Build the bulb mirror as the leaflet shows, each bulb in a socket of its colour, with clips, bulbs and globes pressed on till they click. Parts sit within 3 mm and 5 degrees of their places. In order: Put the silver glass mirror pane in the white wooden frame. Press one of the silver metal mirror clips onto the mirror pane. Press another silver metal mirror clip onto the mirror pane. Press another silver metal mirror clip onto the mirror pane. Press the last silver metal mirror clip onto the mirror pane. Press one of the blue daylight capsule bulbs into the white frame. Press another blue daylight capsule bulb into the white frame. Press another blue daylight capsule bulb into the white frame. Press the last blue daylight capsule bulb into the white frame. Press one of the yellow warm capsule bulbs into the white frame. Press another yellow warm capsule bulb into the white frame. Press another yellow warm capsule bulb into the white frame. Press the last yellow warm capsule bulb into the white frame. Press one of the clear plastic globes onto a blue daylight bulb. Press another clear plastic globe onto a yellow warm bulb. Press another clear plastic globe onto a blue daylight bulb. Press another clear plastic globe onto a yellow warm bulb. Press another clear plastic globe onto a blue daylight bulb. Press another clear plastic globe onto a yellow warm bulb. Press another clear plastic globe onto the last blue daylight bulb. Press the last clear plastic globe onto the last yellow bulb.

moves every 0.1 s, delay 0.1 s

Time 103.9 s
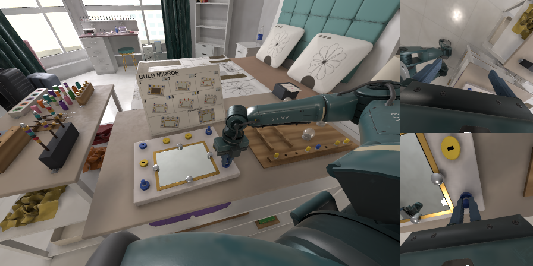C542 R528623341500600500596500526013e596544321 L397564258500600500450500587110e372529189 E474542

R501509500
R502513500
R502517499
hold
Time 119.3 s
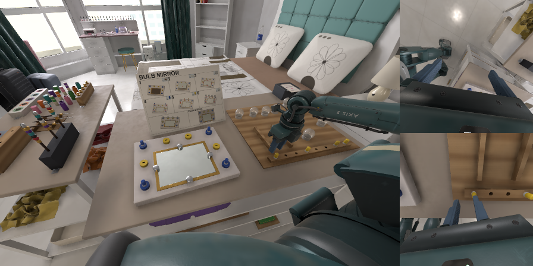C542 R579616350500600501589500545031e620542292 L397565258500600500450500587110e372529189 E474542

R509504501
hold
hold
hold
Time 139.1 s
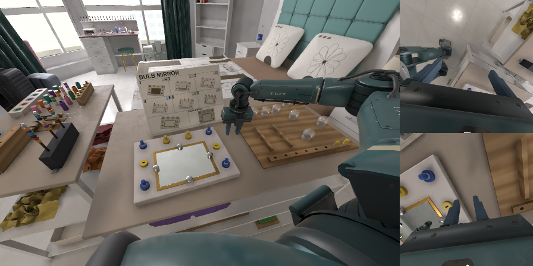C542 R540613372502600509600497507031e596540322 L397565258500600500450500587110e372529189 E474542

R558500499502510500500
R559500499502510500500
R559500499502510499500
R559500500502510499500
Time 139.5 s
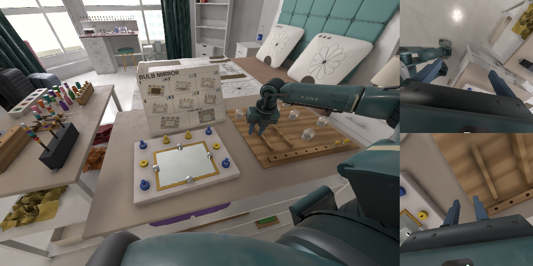C542 R565613371503599512600498493031e609541309 L397565258500600500450500587110e372529189 E474542

R558500500502509500500
R558500499502510500500
R559500499502510499500
R558500499502510499500e509503479
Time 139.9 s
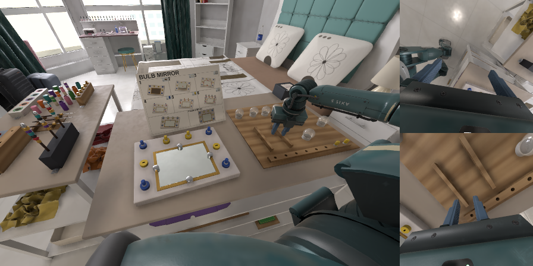C542 R589613371505599514598498478031e617542297 L397565258500600500450500587110e372529189 E474542

R559500499502510500500e508504481
R558500499502510500500e506504484
R558500499502510500500e504502488
R559500499502510500500e502502492
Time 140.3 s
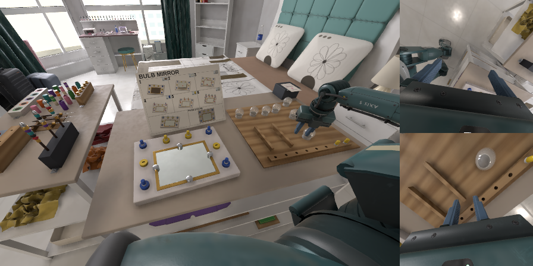C542 R614612370508599515593498464031e621542289 L397564258500600500450500587110e372529189 E474542

R558501499502510499500
R558501499502510499500
R557501499502510499500
R551502499502509500500
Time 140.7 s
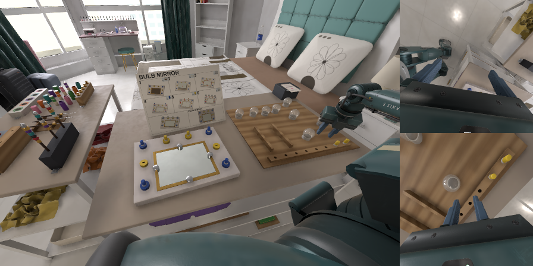C542 R639613369510598517587499451031e622543288 L397564258500600500450500587110e372529189 E474542

R541505499502508500500
R529509500502505499500
R517511500501502499500
R507508500
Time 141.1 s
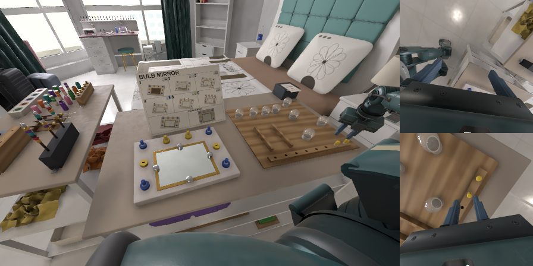C542 R657614368512598518581501441031e620543292 L397564258500600500450500587110e372529189 E474542

R502503500
hold
hold
hold
R499512500
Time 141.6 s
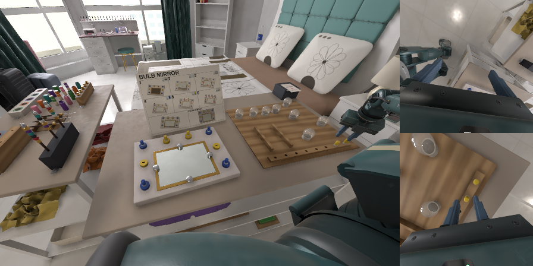C542 R658616368513597519581501441031e619543294 L397564258500600500450500586110e372529189 E474542

R498523500
R499528500499501499500
R500524500
R500515500
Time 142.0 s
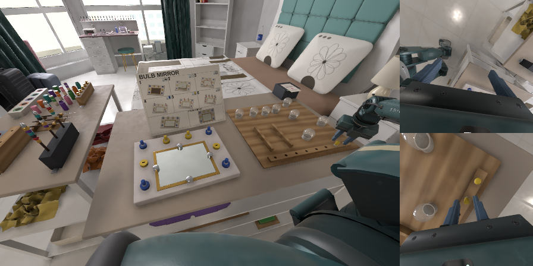C542 R658624368513597518581500441031e617543297 L397564258500600500450500587110e372529189 E474542

hold
hold
R499500500500500500469
hold
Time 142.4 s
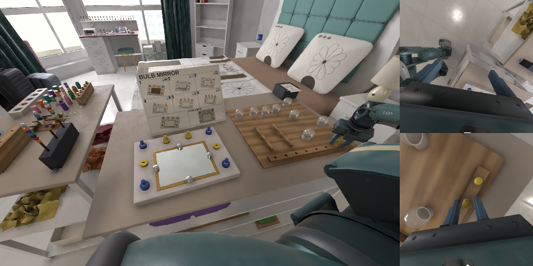C542 R658627369514597518580500441031e616544299 L397564258500600500450500587110e372529189 E474542

R500500500
hold
hold
hold
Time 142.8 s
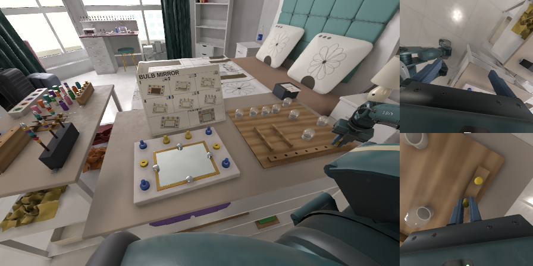C542 R658627369514597518580500441013e616544299 L397564258500600500450500587110e372529189 E474542

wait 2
R500485500
R497471500
R485463499
R471464499500499500500
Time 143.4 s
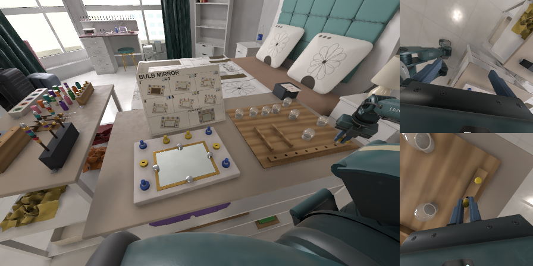C542 R657620368514597518580500440013e618543296 L397564258500600500450500587110e372529189 E474542

R457475499
R447489498
R442498498499499501500
R441500498
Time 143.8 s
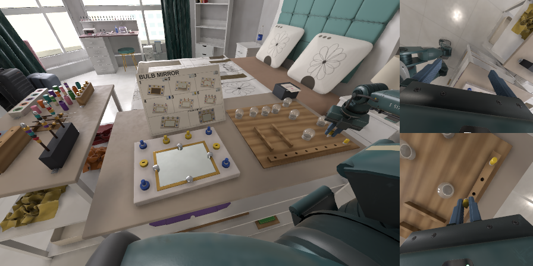C542 R638611368514597518581499441013e622542286 L397564258500600500450500587110e372529189 E474542

R440501498500499501500e499501501
R441501498500499501500e497503506
R440501498
R440500498499499501500
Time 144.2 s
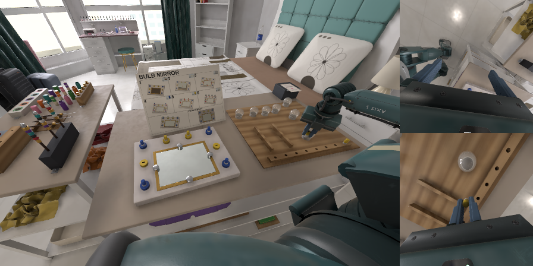C542 R613611368513597519582500442013e622542286 L397564258500600500450500587110e372529189 E474542

R441501497499498500500
R442500498
R441500498500499501500
R441500498
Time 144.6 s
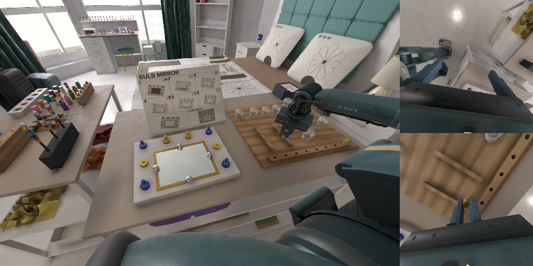C542 R588612367513597519583499444013e619542293 L397564258500600500450500587110e372529189 E474542

R441501498499499501500
R440501498
R441500498500499500500e474497534 Le500500499
R441500498500499500500e471496534
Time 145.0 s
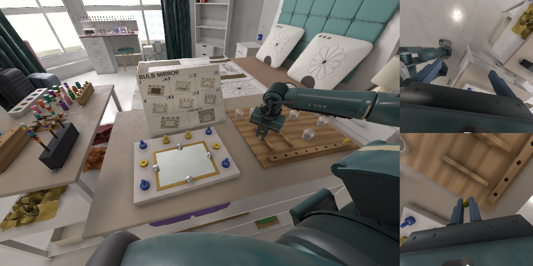C542 R563612367513597518583500445013e612542306 L397564258500600500450500587110e372529189 E474542

R442499498500499501500e468497533
R443500497499499501500e465499532
R446500498e464499529
R450502498500499500500e463500526
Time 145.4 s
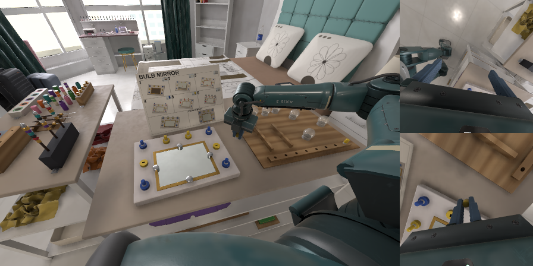C542 R539612366512597519584500446013e598540320 L397564258500600500450500587110e372529189 E474542

R459504498500499500500
R469505499
R480507500
R489507500
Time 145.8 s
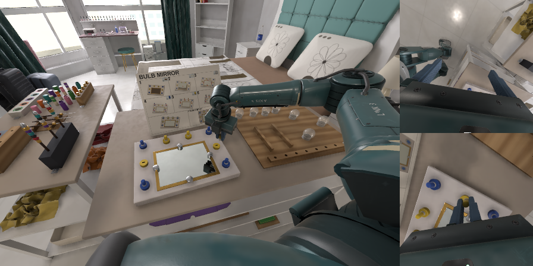C542 R523613366513597519584499446013e585541329 L397564258500600500450500587110e372529189 E474542

R496505500
hold
hold
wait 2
R500506499
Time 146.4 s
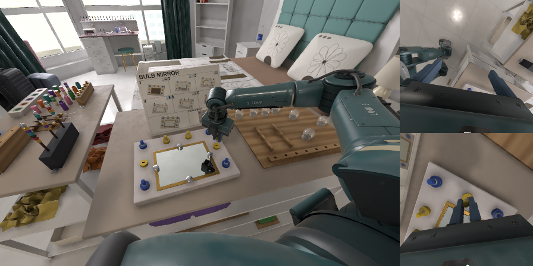C542 R521615366512597519584500447013e582542330 L397564258500600500450500587110e372529189 E474542

R500512499
R500514499
R500511500
R500510500
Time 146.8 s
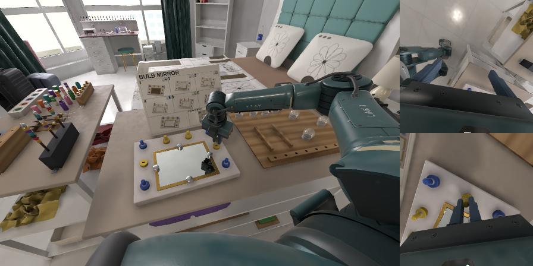C542 R521619366512597519584500446013e582543330 L397564258500600500450500587110e372529189 E474542

R499509500
hold
hold
R501501500
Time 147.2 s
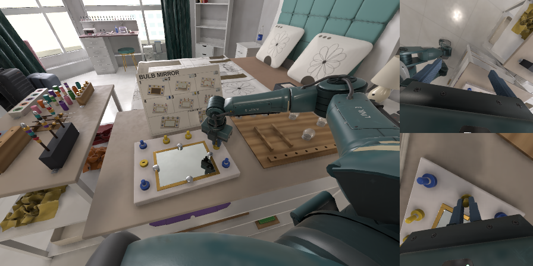C542 R521622365512597519585500447013e581545330 L397564258500600500450500587110e372529189 E474542

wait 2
R501505500
R502510499
R502514499
R503518498
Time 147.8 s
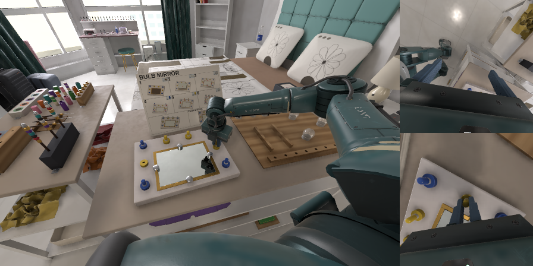C542 R521622366512597520585501447013e581545331 L397565258500600500450500587110e372529190 E474542

R503518498498500500500
hold
hold
R502509499
R501502500498500500515
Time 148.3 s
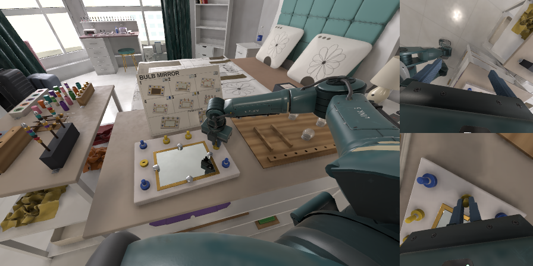C542 R521623366512597521585501447013e581545331 L397565258500600500450500587110e372529190 E474542

R501500501
hold
hold
hold
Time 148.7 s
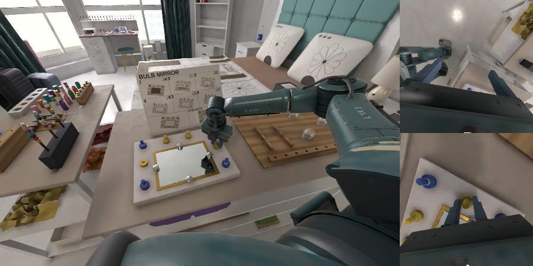C542 R521623366513597519585500447028e581545330 L397564258500600500450500587110e372529189 E474542

hold
R500490500
R500479500e504488499
R500469500
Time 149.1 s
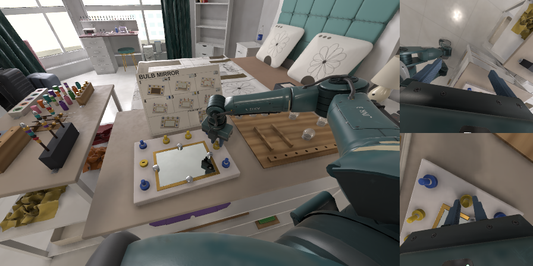C542 R521620366512597519585500447028e581545330 L397564258500600500450500587110e372529189 E474542

R500465499
R500470500
R500479500
R500489500
